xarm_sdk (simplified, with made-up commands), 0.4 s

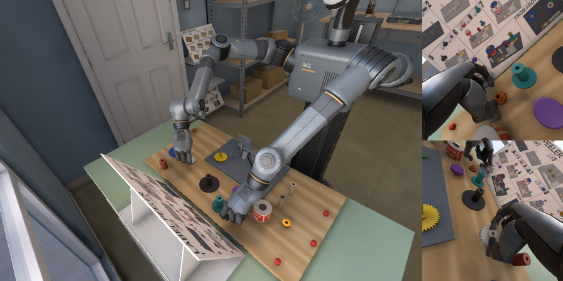R 689 -240 52, 0 0 -100, 72 70 0, 5, tips 17 30 107, 25 59 109, 6 44 69, -13 40 61. L 740 60 43, 0 0 -100, -99 12 0, 16, tips 17 -24 108, 26 -69 109, 6 -44 75, -13 -41 67. Base. Camera 1032 288 662, -52 -57 -64, -70 71 -6
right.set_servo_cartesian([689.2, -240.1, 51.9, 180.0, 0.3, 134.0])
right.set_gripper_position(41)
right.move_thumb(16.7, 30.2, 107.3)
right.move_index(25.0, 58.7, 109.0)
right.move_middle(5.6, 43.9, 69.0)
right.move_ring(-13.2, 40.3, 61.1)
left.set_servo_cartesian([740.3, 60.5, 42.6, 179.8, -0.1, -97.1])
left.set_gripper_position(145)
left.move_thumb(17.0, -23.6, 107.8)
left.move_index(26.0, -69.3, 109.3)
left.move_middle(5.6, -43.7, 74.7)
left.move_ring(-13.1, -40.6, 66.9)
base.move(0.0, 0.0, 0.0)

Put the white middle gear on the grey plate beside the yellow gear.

right.set_servo_cartesian([619.7, -190.3, 107.7, 179.8, 0.3, 140.5])
right.set_gripper_position(0)
right.move_thumb(17.7, 35.2, 106.3)
right.move_index(25.0, 53.8, 106.6)
right.move_middle(5.6, 43.9, 65.1)
right.move_ring(-13.2, 41.3, 57.5)
left.set_servo_cartesian([739.6, 60.9, 43.3, 179.8, -0.1, -97.1])
left.set_gripper_position(141)
left.move_thumb(17.1, -23.7, 107.8)
left.move_index(25.7, -69.3, 109.2)
left.move_middle(5.6, -43.7, 74.8)
left.move_ring(-13.2, -40.6, 66.6)
